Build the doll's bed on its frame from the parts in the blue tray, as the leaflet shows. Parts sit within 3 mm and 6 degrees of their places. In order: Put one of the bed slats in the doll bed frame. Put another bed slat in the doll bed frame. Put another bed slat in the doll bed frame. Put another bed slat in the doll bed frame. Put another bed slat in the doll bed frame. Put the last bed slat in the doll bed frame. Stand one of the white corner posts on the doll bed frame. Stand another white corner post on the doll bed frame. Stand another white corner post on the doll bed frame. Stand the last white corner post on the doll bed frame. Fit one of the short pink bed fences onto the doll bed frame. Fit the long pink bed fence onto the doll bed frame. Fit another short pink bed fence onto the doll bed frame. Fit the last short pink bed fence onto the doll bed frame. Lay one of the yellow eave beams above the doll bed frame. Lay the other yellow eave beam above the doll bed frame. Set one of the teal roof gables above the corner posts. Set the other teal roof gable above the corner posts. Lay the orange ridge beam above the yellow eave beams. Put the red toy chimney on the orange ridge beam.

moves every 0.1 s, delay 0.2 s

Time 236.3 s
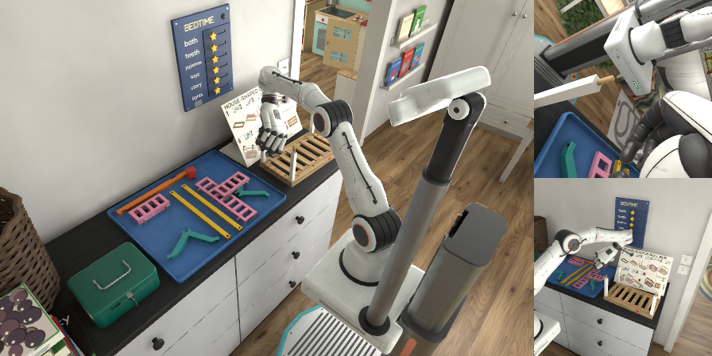C541 R500721543461589475557502418003t524549655i526584657m509561606r486557594l470556584e551648493

R486510491515491482500
R487509491513493486500
R489507493509494491500
R492505494507496494500
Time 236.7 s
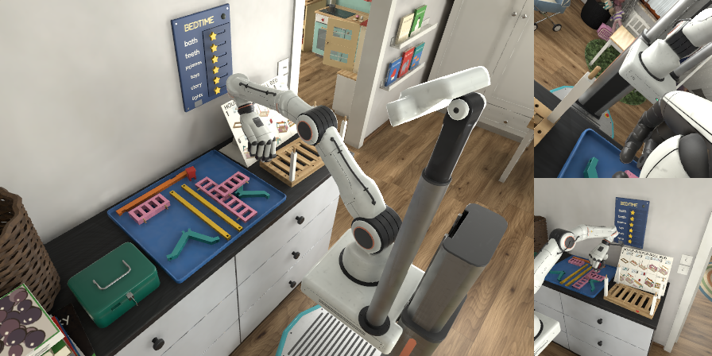C541 R496727541494600493570499428003t524549655i526585657m509562606r486557594l470556584e539650487

R497502497
hold
R501499500
hold
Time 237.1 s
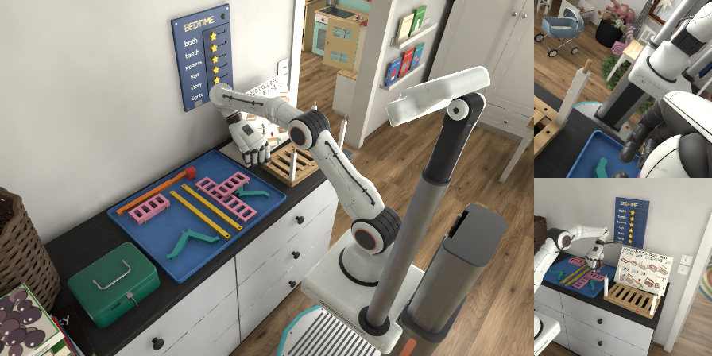C541 R493729539504600503574499433003t524549655i526585657m509562606r486557594l470556584e534651483

B501501500
R501499499500499500500 B507507500
B518518500
B528529500
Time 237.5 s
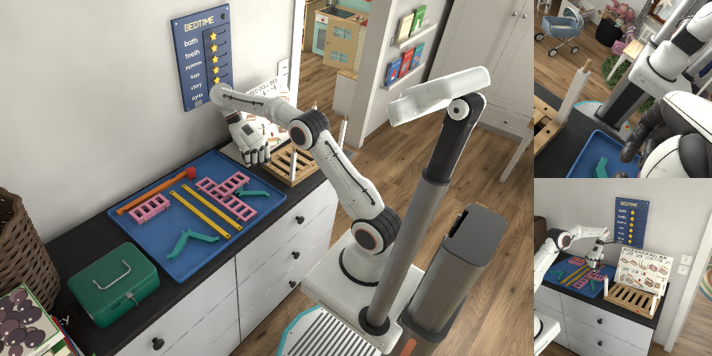C541 R493729539504600503574499433003t524549655i526585657m509562606r486557594l470556584e534651483

B535535500
B535535499
B531531499
B521522500
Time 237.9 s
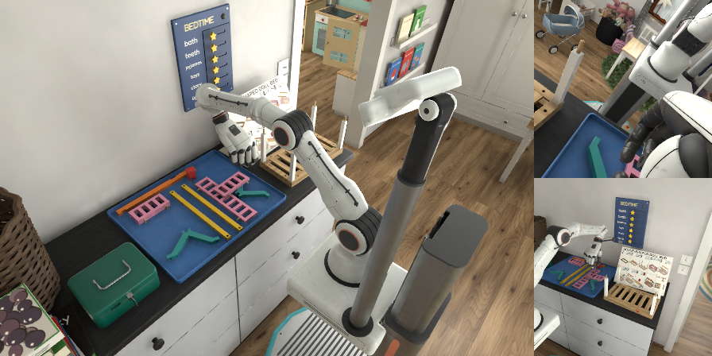C541 R478729538504600503574499433003t524549655i526585657m509562606r486557594l470556584e519651482

B509510501
hold
hold
hold
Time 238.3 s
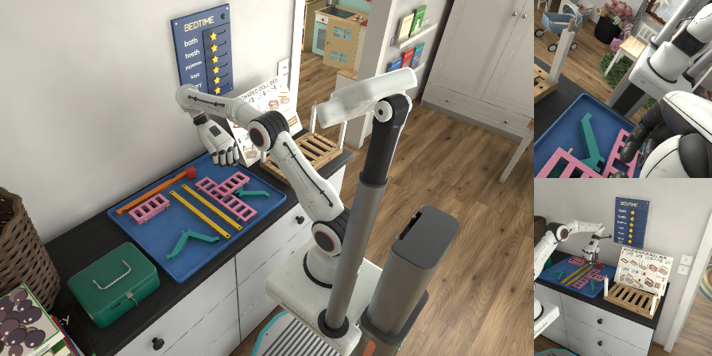C541 R463729537505600503574499433003t524549655i526585657m509562606r486557594l470556584e505650481

hold
hold
hold
hold
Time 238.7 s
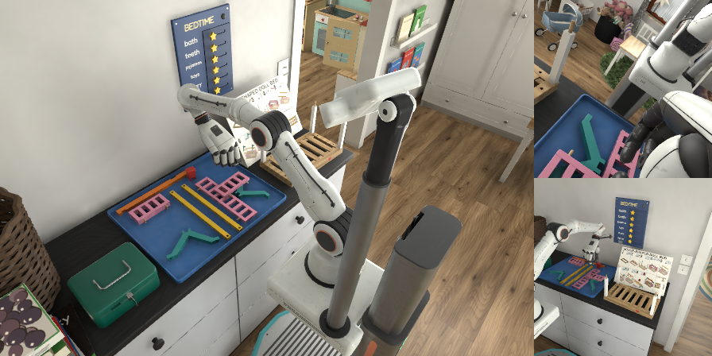C541 R464729537504600503574499433003t524549655i526585657m509562606r486557594l470556584e505651481

R498510501
R495521504499501499500
R492533507498501498500
R491537508499500498500
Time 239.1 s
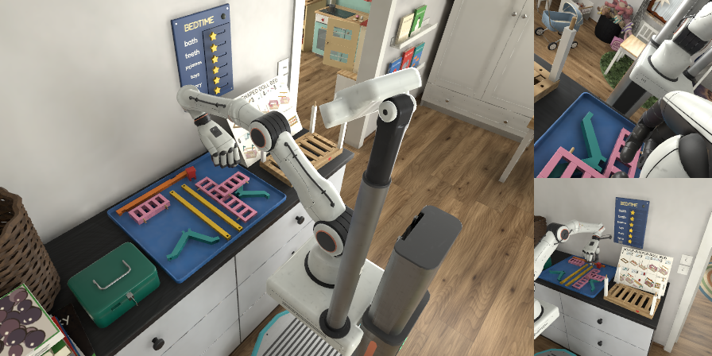C541 R463732537504600503574499433003t524549655i526585657m509562606r486557594l470556584e505652481

R493537506499500499500
R495531504
R498523503
R499516501
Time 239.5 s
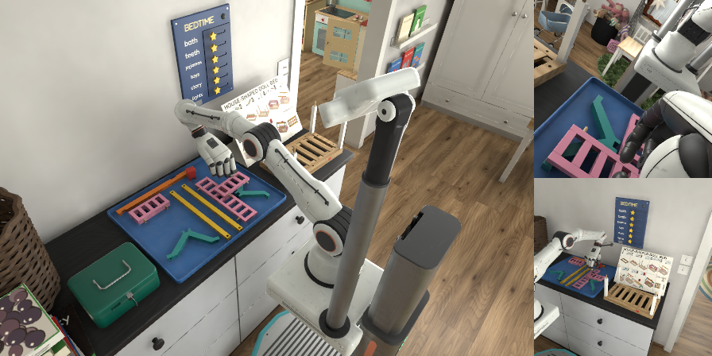C541 R460748540508600500573494432003t524549655i526585657m509562606r486557594l470556584e499665487

R500507500
hold
hold
hold
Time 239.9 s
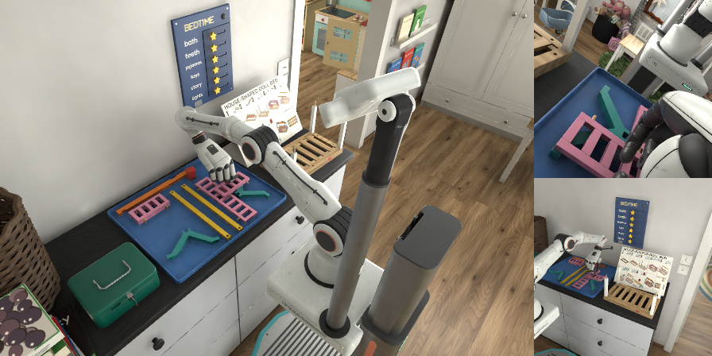C541 R459755541507600500573495432003t524549655i526585657m509562606r486557594l470556584e498669488

hold
R502499500
R503499500
hold
hold
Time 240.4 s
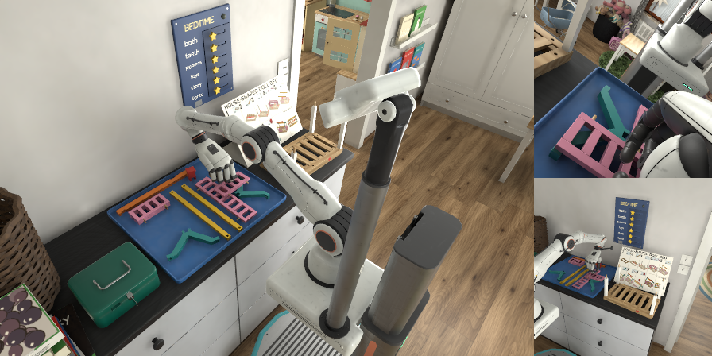C541 R459754541507600500574495432003t524549655i526585657m509562606r486557594l470556584e498669488

hold
R500505499
R499511499
R499513499
R500513499500500500500
